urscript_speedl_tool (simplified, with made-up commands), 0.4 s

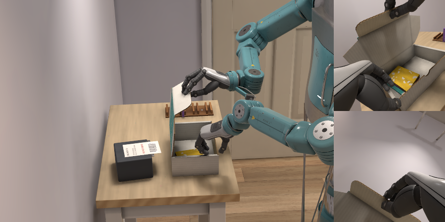R 34 744 1578, -83 48 -28, -50 -87 -1, 0, tips 17 42 123, 23 55 126, 4 55 127. L 105 889 1471, 5 94 34, 98 1 -19, 29, tips 15 -25 125, 21 -69 125, 4 -69 125. Base. Camera 1798, -2 45 89, 100 4 0

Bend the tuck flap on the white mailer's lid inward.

right: speedl(in_tool([-0.004, -0.050, 0.015, -0.47, 0.00, -0.10]), a=5)
right: rq_move(255)
right: set_thumb([-0.001, -0.012, 0.006])
right: set_index([0.003, 0.019, 0.009])
right: set_middle([0.000, 0.013, 0.006])
left: speedl(in_tool([0.000, 0.000, 0.000, 0.00, 0.00, 0.00]), a=5)
left: rq_move(170)
left: set_thumb([0.000, 0.000, 0.000])
left: set_index([0.000, 0.000, 0.000])
left: set_middle([0.001, -0.002, 0.000])
set_base([0.000, 0.000, 0.000])
